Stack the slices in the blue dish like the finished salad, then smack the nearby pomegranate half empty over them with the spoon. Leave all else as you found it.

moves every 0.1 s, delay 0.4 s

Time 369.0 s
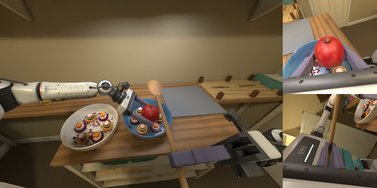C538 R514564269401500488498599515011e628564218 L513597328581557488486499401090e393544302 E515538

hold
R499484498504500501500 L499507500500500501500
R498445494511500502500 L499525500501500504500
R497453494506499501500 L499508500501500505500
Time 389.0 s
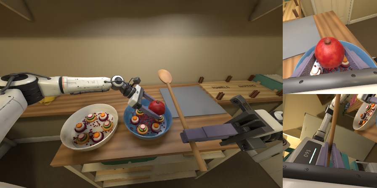C538 R524561280401500488498598518011e629562222 L522598339579560488486498401090e406543310 E515538

R495458494508499501500 L500519500501500502500
R491434489511498501500 L499525500501500503500
R499513498488499497500 L499458498501500502500
R510594509465500497500 L499394497e495446494
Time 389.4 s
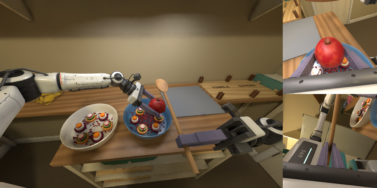C538 R523565280401500488498599515011e627565223 L522596339578561488486498401090e406540310 E515538

R508530497489500501500 L500467494e499478498
R497423484526501502500 L501577493e502536504
R493466491510501498500 L497538494e497522501
R497576504473500495500 L496425495e493466493
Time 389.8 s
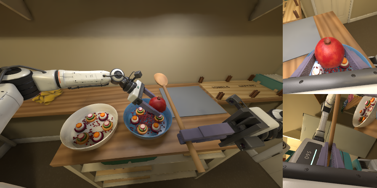C538 R523563280401501487500600506011e629562224 L522586339577563489487499401090e407538309 E515538

R505547499483500499500 L499449494e496474496
R505433485522499503500 L500567493e503530504
R497445490517500500500 L497559495e500529503
R489553501481500496500 L495449496e491478493
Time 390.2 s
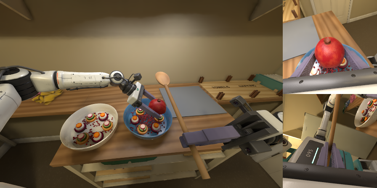C538 R522561277401501487499600510011e630562221 L522589336577562488486498401090e406538309 E515538

R495569501476500498500 L497427495e494462493
R507465490511500502500 L499534493e500511501
R509418489528501502500 L498593496e503545506
R496488495511500499500 L496546497
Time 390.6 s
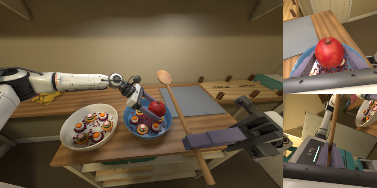C538 R522558275401501487499599513011e630560219 L521592334577563488486498401090e405538308 E515538

R491550503493499499500 L498488499
R495541502492499500500 L500481499
R498512501
hold
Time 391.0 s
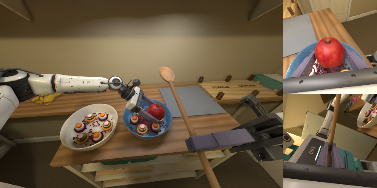C538 R523551272401501488498597525011e630559217 L520602332576563488486498401090e404539308 E515538

hold
hold
R494458495508500501500 L501518500499500494500
R490434490512499502500e504480508 L501523500498500489500
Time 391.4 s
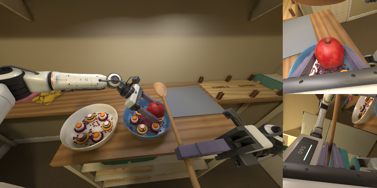C538 R521566273401500486498599515011e628565219 L520596332576564488486499401090e402537308 E515538

R494506499490499498500 L498463499498500491500
R503593511465500497500 L497394499e488454492
R505551502482500500500 L498446495
R500440488520500502500 L499560494
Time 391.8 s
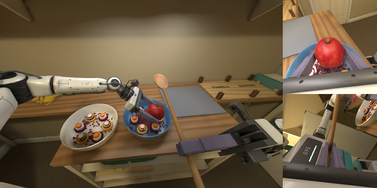C538 R519554272401501486498597523011e628563220 L520601332579559487485498401090e401541308 E515538

R494431488522501500500 L496571495
R491533500488500496500 L494469497e492495495
R496581505471500496500 L496416497e491466494
R502498494500500501500 L497503495e497497498
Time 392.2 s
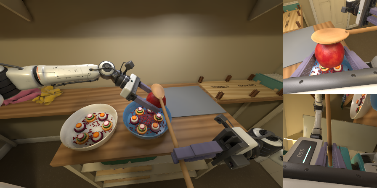C538 R519566273401498485497600506012e626566221 L519583332582556487486499401090e397534305 E515538

R506413488528500502500 L497591497
R499456493518500500500 L495568497
R492539502496500499500e496511503 L497501498
R495550504491500500500 L500479499
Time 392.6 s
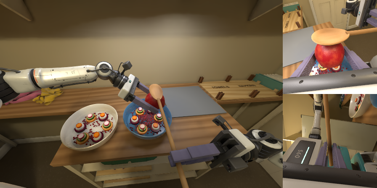C538 R517571272401499485499600500017e627567221 L517578330582556488486499401090e395537304 E515538

R498521502
hold
L500500500
hold
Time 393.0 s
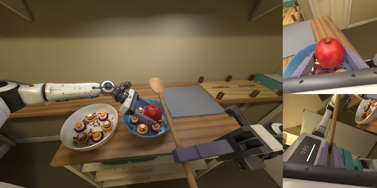C538 R516563270401500485498599516011e629563220 L516596330583554487486499401090e395546303 E515538

hold
R498457494508501502500 L500519500500500501500
R497433490512502502500 L499525500
R498507499490502498500 L498464499
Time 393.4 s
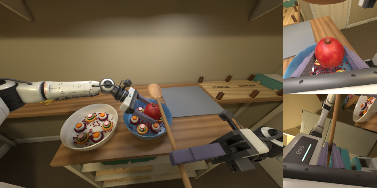C538 R516566271401501485499599515011e628565220 L516596329583555487486498401090e395545303 E515538

R500593512465501497500 L496394500e490452494
R500550504482500500500 L496447498e494472496
R498440489521500502500 L497560497e500524500
R494430489521501499500 L495572497e500534500
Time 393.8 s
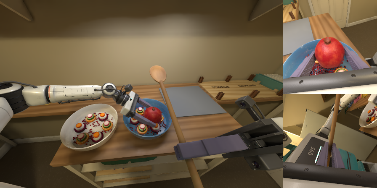C538 R515551268401502488499597523011e630560219 L516600329582555486485497401090e396548304 E515538

R492529501488500495500 L493472498
R495586508470500495500 L495412498
R499507497497500500500e499502501 L496493497
R502413490528501503500e510470497 L497589499
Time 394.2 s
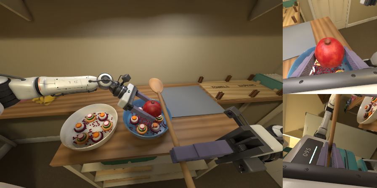C538 R515554268401499487497598519011e629563219 L514596328582556486485497401090e394541303 E515538

R498448493e506482498 L496575498
R495534502498499499500e496513502 L497506498
R497552504490500500500e493519503 L500479499
R498523501495500500500e497508501 L500491499500500502500
